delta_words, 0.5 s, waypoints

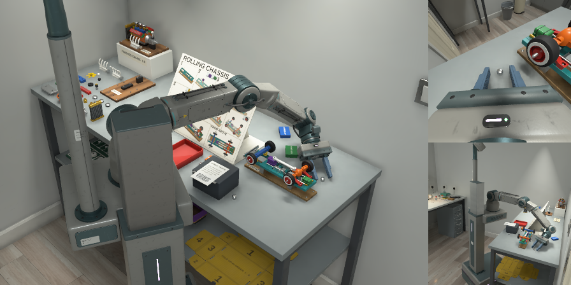R 382 1117 1412, 23 54 -81, -96 0 -27, 43. Base. Camera 1134, 0 57 82, 100 0 0

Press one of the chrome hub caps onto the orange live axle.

R down 1 tipaway 0 close 42 B500500500
